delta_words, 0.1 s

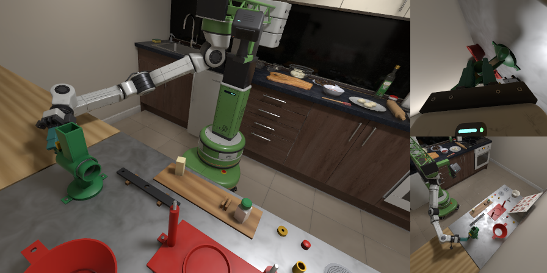R -408 439 488, 30 35 -88, 26 86 43, 21. Base. Camera 547, 8 56 83, 99 -14 0

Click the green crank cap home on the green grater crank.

R right 9 up 1 near 3 tipaway 0 close 21 B500500500
